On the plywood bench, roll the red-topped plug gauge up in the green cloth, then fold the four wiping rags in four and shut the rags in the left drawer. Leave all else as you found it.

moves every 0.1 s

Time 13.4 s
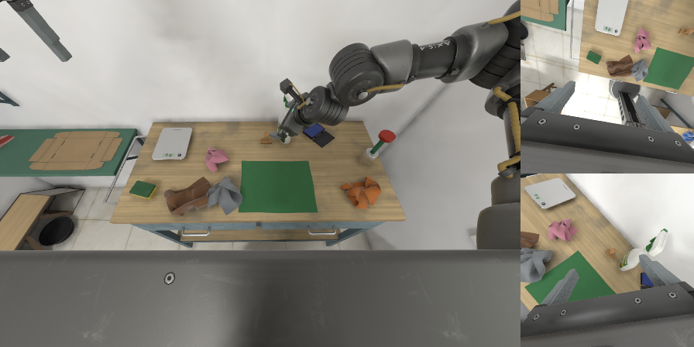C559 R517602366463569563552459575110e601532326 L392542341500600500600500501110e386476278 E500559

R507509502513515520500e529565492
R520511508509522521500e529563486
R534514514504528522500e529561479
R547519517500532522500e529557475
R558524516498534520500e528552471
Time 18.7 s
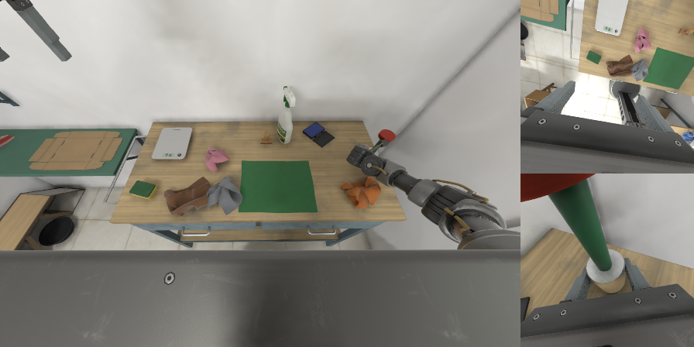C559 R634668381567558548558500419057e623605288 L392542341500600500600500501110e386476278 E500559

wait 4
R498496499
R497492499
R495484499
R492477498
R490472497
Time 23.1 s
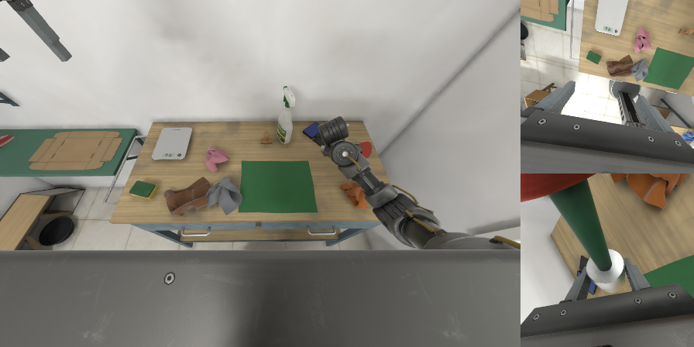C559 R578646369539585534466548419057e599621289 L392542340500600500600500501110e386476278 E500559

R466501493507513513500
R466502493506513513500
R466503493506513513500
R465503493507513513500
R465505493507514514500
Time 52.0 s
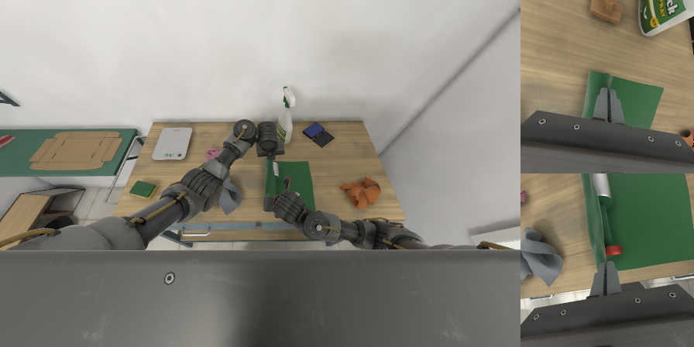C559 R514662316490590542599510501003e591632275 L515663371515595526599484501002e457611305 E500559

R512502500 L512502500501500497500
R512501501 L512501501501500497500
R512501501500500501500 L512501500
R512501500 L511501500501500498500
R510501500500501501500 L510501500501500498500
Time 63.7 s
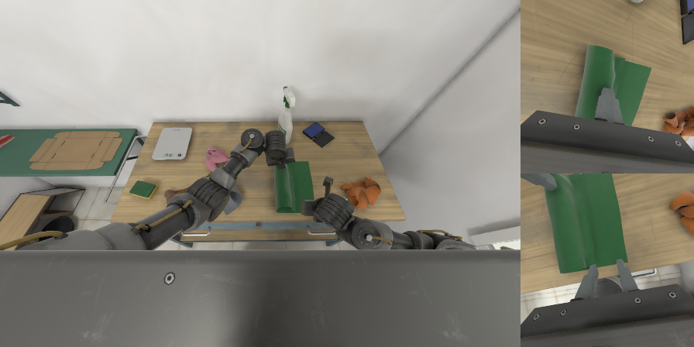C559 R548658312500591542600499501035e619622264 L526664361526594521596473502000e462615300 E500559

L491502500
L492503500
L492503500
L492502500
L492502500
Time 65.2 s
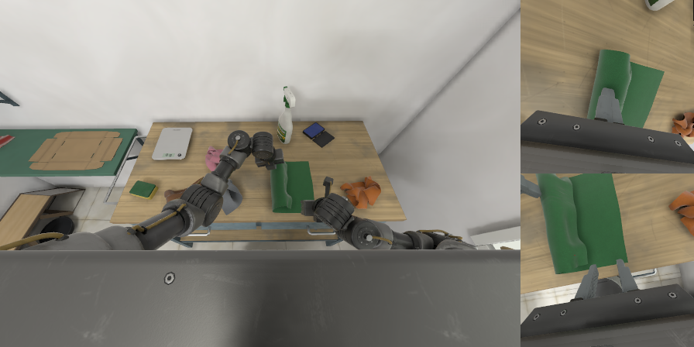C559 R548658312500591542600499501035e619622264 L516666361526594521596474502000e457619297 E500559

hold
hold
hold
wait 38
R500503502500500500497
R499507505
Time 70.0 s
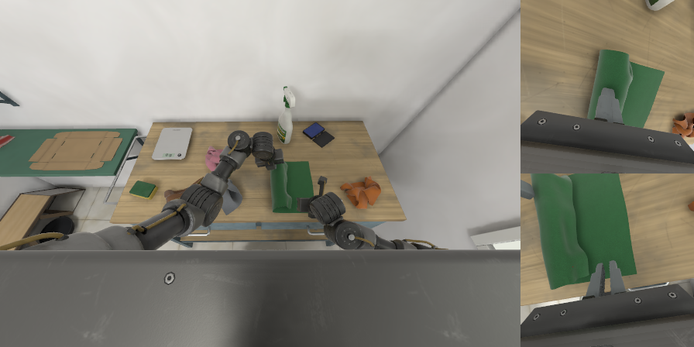C559 R545668319496590544600504501007e609630255 L516666361525594521596474502000e457619297 E500559

Re482513473
Re495504483
Re495503484
Re494503485
R497504502502501503493
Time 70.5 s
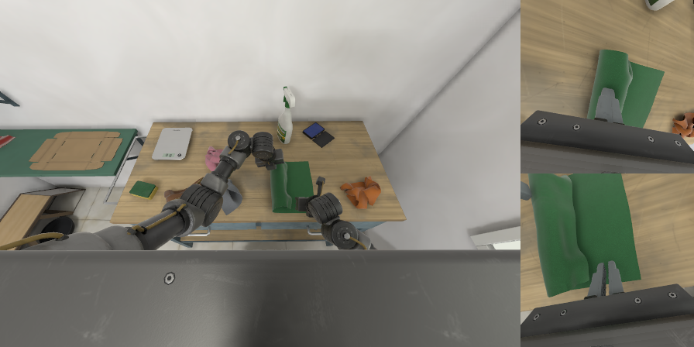C559 R545671320496589545600504501007e603635244 L516666361525594521596474502000e457619297 E500559

R490510506505501507500e451517451
R487514508508501511500e417519430
R487515506510502513500e413510433
R488512502509502512500e441500457
R489506500e472498481
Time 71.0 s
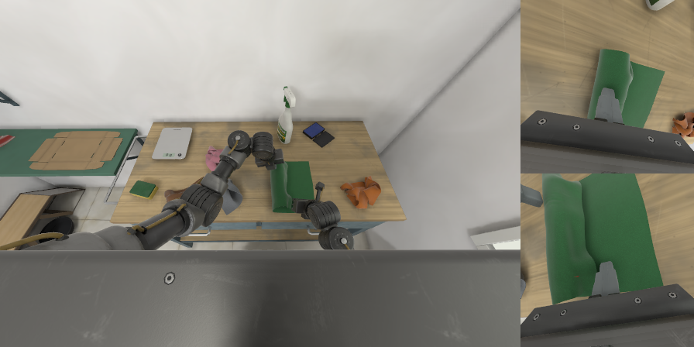C559 R540676323482581556598521501000e572640219 L516666361526594521596473502000e458619297 E500559

R490502501502500503500e488499494
R490501500
R489500500
R488500499
R490500500
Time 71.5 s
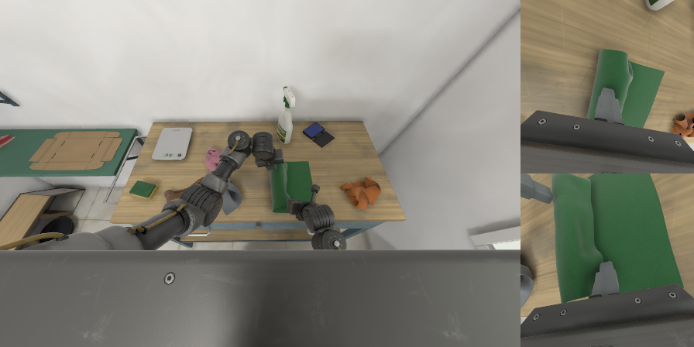C559 R534677323480580557597524501000e567640218 L516666361525594521596474502000e457619297 E500559

R491500500
R494500501
R495500500
hold
hold
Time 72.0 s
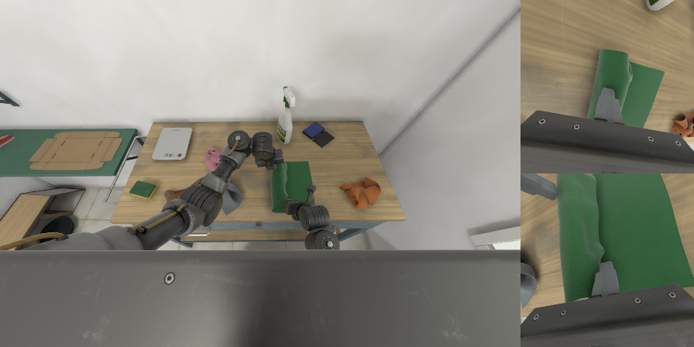C559 R531677323480580557597524501000e565640218 L516666361525594521596474502000e457619297 E500559

hold
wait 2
R502500500 L503500500
R504500500 L506500500
R505500500 L508499500
R504500500 L508499500
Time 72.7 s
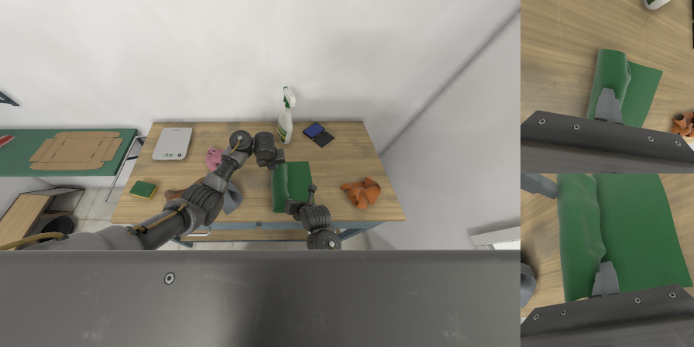C559 R532677323480580557597524501000e566640218 L518666361525594521596474502000e458619297 E500559

R504500500 L508500500
R504500500 L507500500
R503500500 L507499500
R503500500 L508499500
R504500500 L508499500
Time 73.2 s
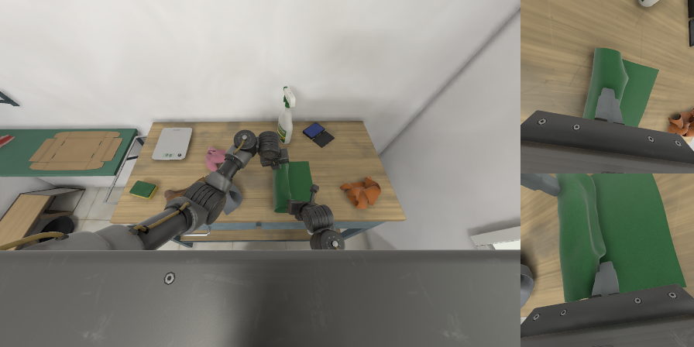C559 R534677323480580557597524501000e567640217 L522665360525594521596474502000e460618298 E500559

R504499500 L508499500
R504499500 L508499500
R504500500 L507499500
R504500500 L507500501
R505500501 L508500501
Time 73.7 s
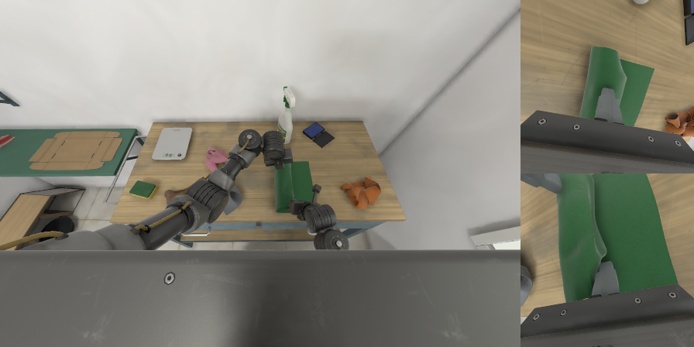C559 R536677323480580557597524501000e568640217 L525665361525594521596474502000e462616299 E500559

R506499501 L508500500
R508498500 L508501500
R509496500 L507501500
R509496500 L506501500e501495506
L504502500
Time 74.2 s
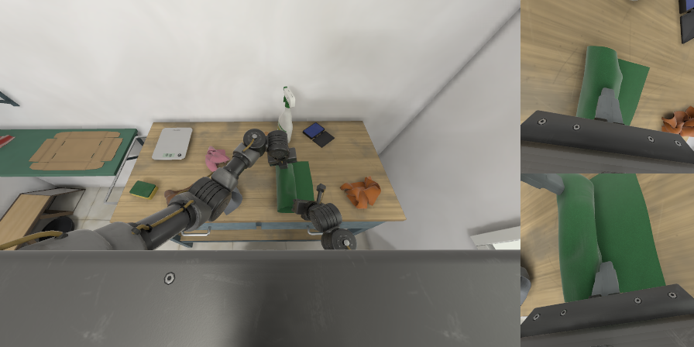C559 R540675323480580557597524501000e570640218 L529664361525594521596474502000e463614300 E500559

R502499500
hold
hold
hold
R504496501 L503502500
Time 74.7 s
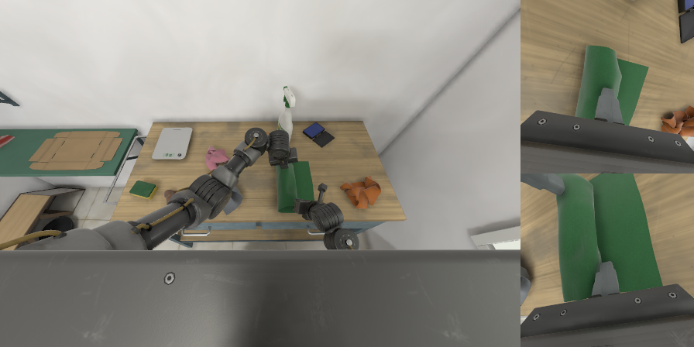C559 R541675323480580557597524501000e571640218 L530664361525594521596474502000e463614301 E500559

R508492501 L505502500e501495504
R512487504 L507503500e501493506
R514484506 L507504501e501493506
R514480509 L507504500e503495504
R513479512 L506504501
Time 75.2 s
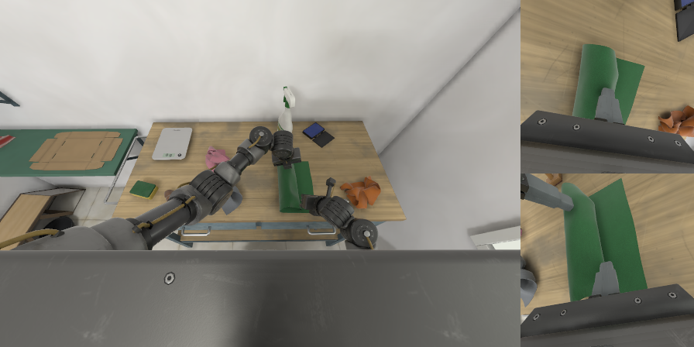C559 R547667326480579557597524501000e575641224 L533665361526594522596474502000e464611304 E500559

R513480514e541499554 L506505501
R513484512e551492554 L506505501
R509491508e539492537
Re518496518
L498504500e498499503
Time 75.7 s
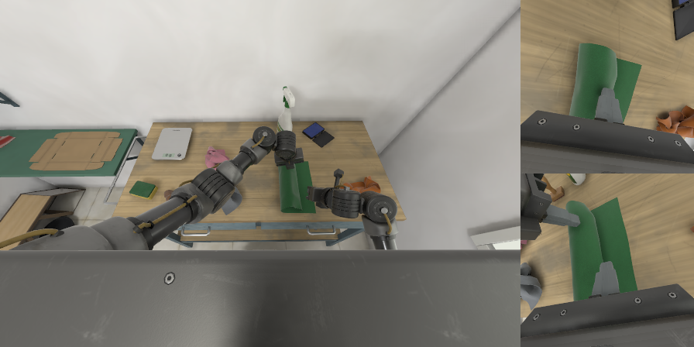C559 R551661330480579557597524501000e591639243 L535665361526594521596473502000e466610304 E500559

hold
hold
hold
hold
hold
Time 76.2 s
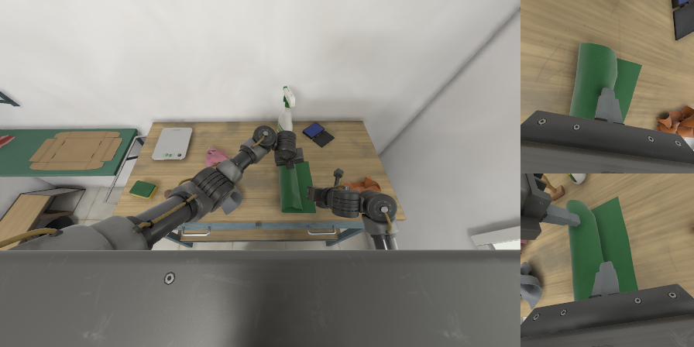C559 R551661330480580557597524501000e592639244 L535665361526594522596473501000e465609305 E500559

hold
hold
R500500501
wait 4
L498501500
R500499501e507497502 L498498501500500501510
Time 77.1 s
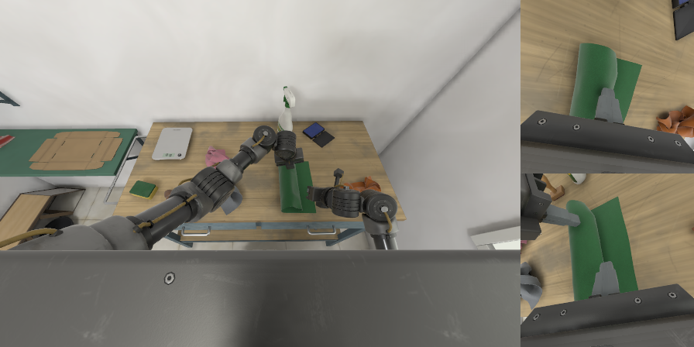C559 R551661330480580557597524501000e592639244 L535665361526594521596473501000e466609305 E500559

R500498502e513495507 L498491502500500501506
R500496503500500500510e516494512 L497484502500500500510
R499495504500500500506e517493520 L492481502e498496504
R498493507499499500508e520489531 L484483502500500500514
R495492510498499499500e531478550 L469486504
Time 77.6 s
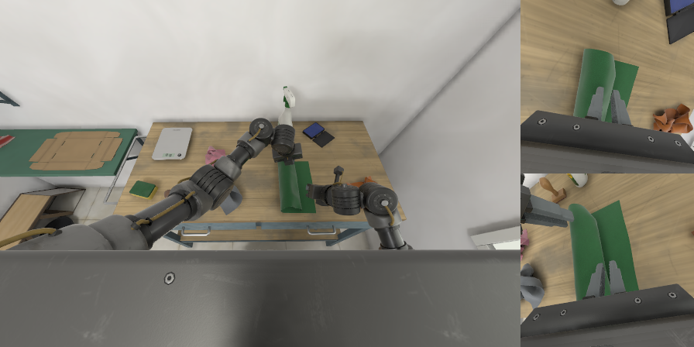C559 R550659331480580557597524501010e600635252 L533659362525594522596474501015e465608306 E500559

R496493511497499497500e541464564 L459491504
R500497507e533469549 L468496503e484500506
R502500502498500499500e516484521 Le485490515
L498499500e486483519
R501499499 Le486481519
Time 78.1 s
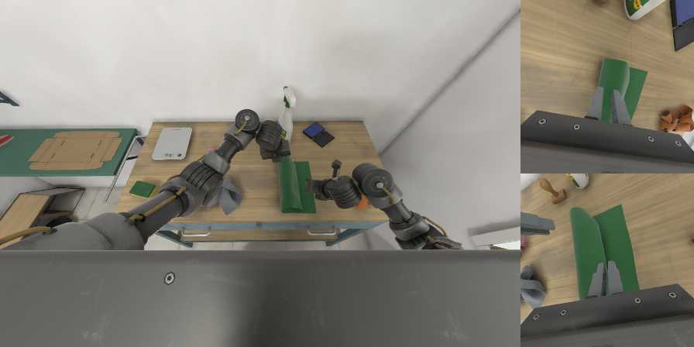C559 R550657334482582555598521501006e612625269 L521655363525594522597474501015e457607309 E500559

Le486482518
Le487481518
Le488479518
Le489478517
L501500498e489474519
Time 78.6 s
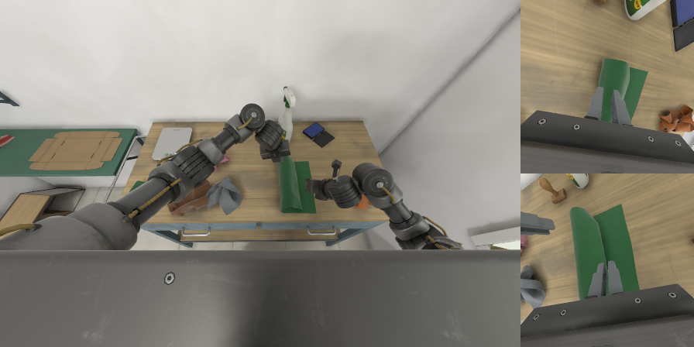C559 R550657334482582554598521501006e612625269 L521656363525594522597474502015e451599317 E500559

Le489471519
Le493475515
R499500501500500500504 L497499501500500500506e493475514
R496498505499499499500e512479530 L480498501e479481511
R494496509497499497506e519457558 L460496501499501501507e461490508
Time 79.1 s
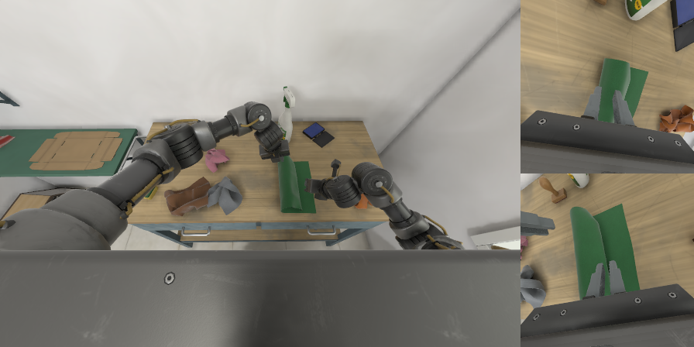C559 R549657335481582554598521502010e612623273 L518655363525594522597474502021e445586325 E500559

R494496514495499496500e516445570 L445496502e450497503
R492497515494499495500e503447566 L442496503499500501506
R488498518492499495500e489450563 L443494501500500501500
R483499522491499494500e475454560 L446492499501500502504e452489498
R475501526489499493500e459457559 L450492498502500503500e455485498
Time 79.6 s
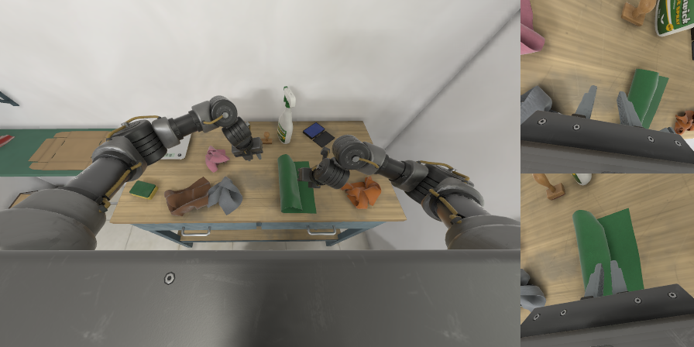C559 R544656343488589545599513501014e612598305 L491652363523595522597476501037e420584325 E500559

R466501529488499492500e446458556 L453492498503499504505e460483497
R459501531488499492500e439459550 L454493497504499505500e464484496
R457501530489499493500e436459541 L455492497505499506504e467479497
R466503523492500495500e449468527 L459492495505499507500e474478498
R476504515496500497500e463479516 L464490495506499509500e481474500
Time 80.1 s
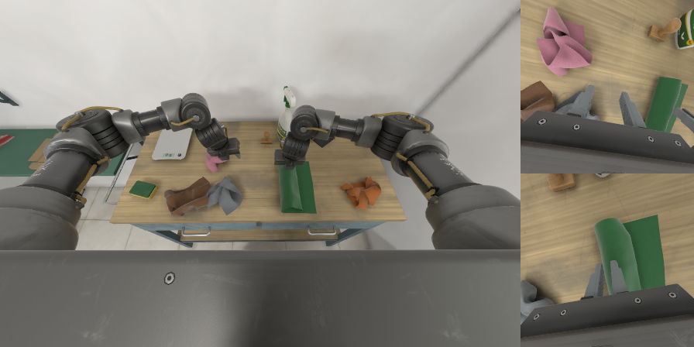C559 R526657358499596528600501501014e585578327 L469648361514595529599485501046e402574323 E500559

R487507508498500499500e479493506 L472491494506500510500e491473504
R493510504e489502501 L479492495505500510503e499474506
R497511502 L486495496504500508500e504479506
R498508501 L491497498503500506500e506486505
R499504500 L495498498e505493503
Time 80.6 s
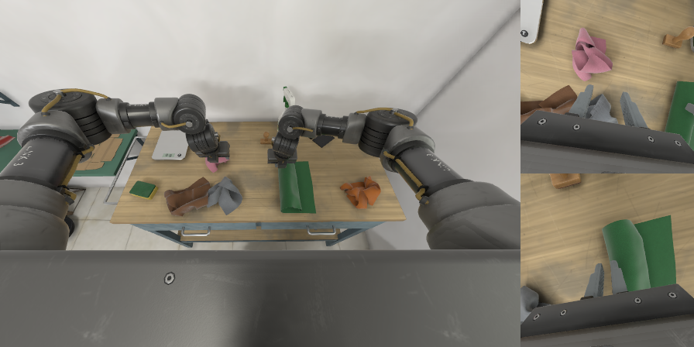C559 R521662360500597526600500501014e577578329 L458645359500593537600499501049e400564325 E500559

L498499499e503498501
Le502498501
hold
R500500500
hold
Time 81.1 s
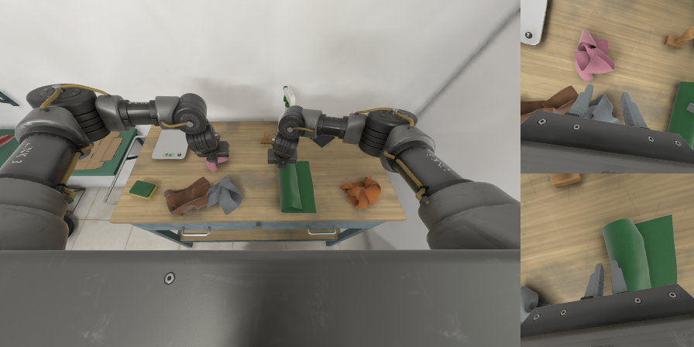C559 R521661360500597526600500501014e577578329 L457644359500593538600500501049e401562326 E500559

hold
hold
hold
R501500499
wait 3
R500502499
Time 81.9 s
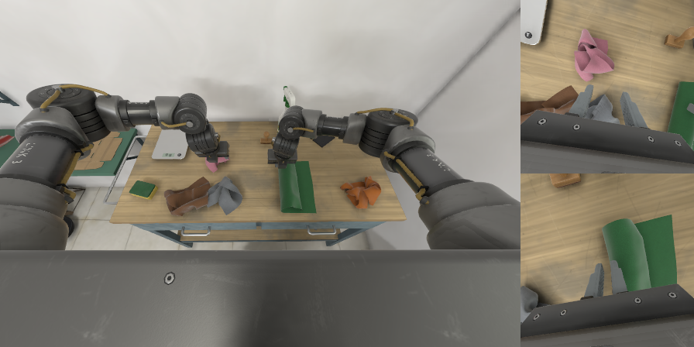C559 R521661360500597526600500501014e578578329 L457645359500593538600500501049e401562326 E500559

R500504499
R500506499
R500506500
R500505500
R500504500
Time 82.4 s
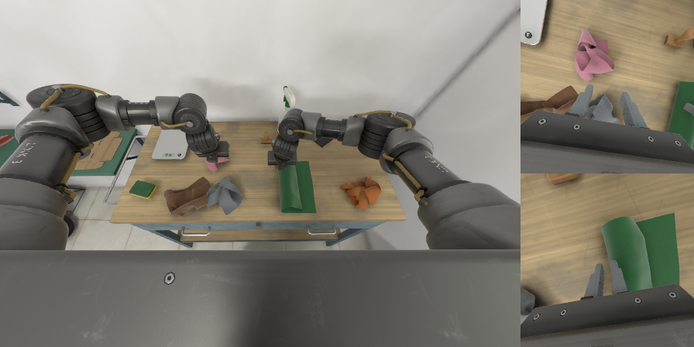C559 R521664360500597526600500501014e577580328 L457645359500593538600500501049e401562326 E500559

hold
hold
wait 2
R500501500
hold
R500502500
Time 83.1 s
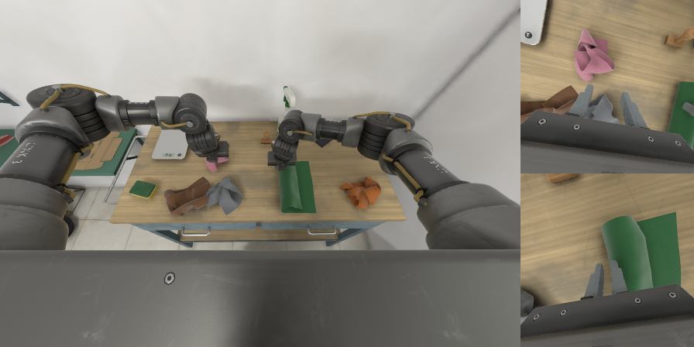C559 R521665360500597526600500501014e577580328 L457645359500593538600500501049e401562326 E500559

R502501500
R505501500
R508500500
R508500500
R508500500
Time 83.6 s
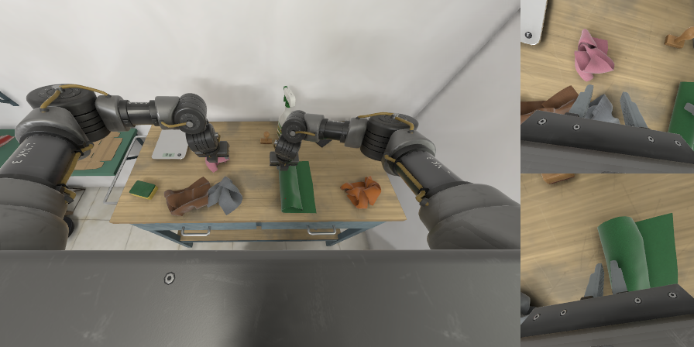C559 R524665360500597526600500501014e580580327 L457645359500593538600500501049e401562326 E500559

R509501500
R509501500
R510502500
R510503500
R511503500
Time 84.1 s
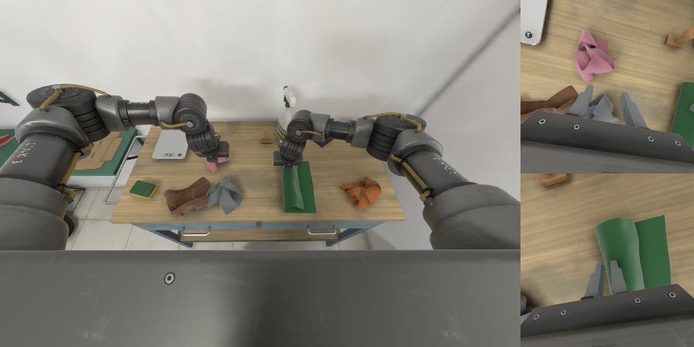C559 R528664360500597526600500501014e584580327 L458645359500593538600500501049e401562326 E500559

R510503500
R510503500
R510503500
R510503500
R509502500
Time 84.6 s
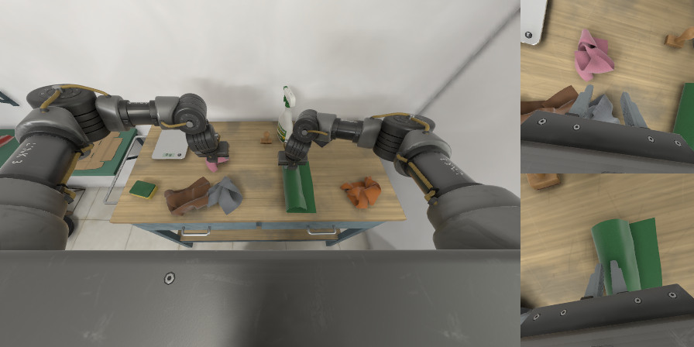C559 R532664360500597526600499501014e588580326 L458645359500593538600500501049e401562326 E500559

R509502500
R509502500
R509502500
R509502500
R509502500
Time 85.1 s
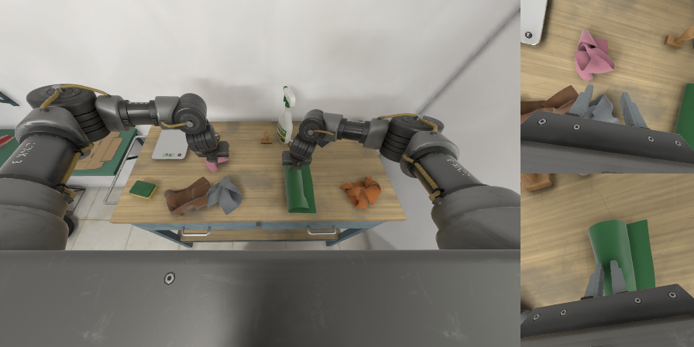C559 R536664360500597526600500501014e592579325 L458644359500593538600500501049e401562326 E500559

R509502500
R509502500
R509502500
R509502500
R508501500
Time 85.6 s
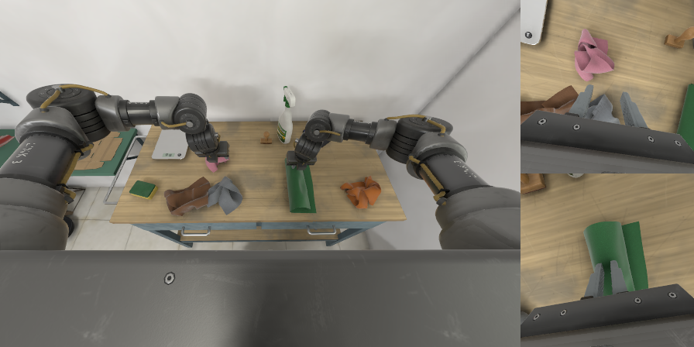C559 R541664360500597526600500501014e596579324 L457645359500593538600500501049e401562326 E500559

R509501500
R509502500
R509502500
R509502500
R509502500
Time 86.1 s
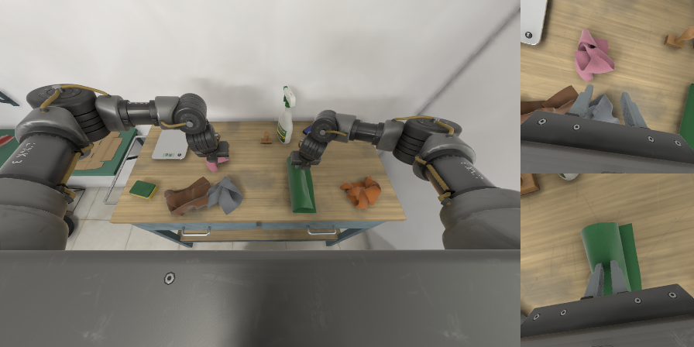C559 R545664360500597526600500501014e599579323 L458644359500593538600500501049e401562326 E500559

R509503500
R509503500
R509503500
R509503500
R509503500
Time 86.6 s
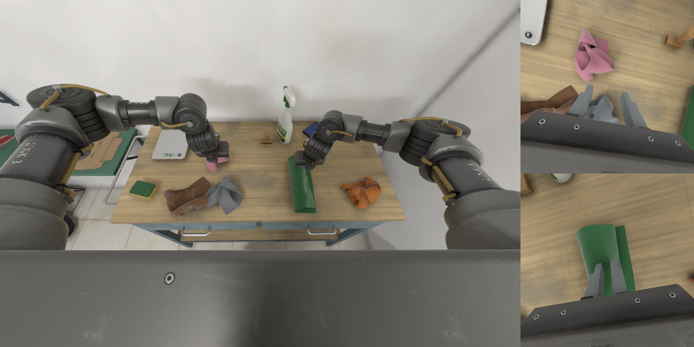C559 R548664361500597526600500501014e603579321 L457645359500593538600500501049e401562326 E500559

R509503500
R508503500
R508503500
R507503500
hold
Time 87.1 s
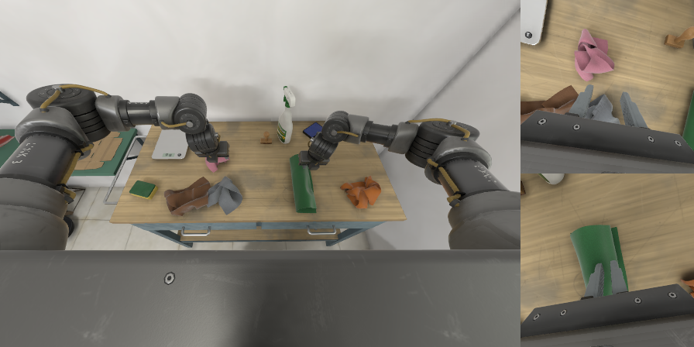C559 R553665361500597526600500501014e606579320 L457645359500593538600500501049e401562326 E500559

hold
hold
hold
hold
hold
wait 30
